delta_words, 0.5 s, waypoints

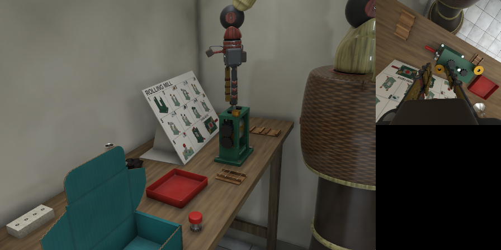R 152 279 1082, 1 100 0, 2 0 -100, 39. Camera 490, -2 33 94, 100 5 0

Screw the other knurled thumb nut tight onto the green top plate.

R right 1 up 1 near 1 tipnear 1 ccw 31
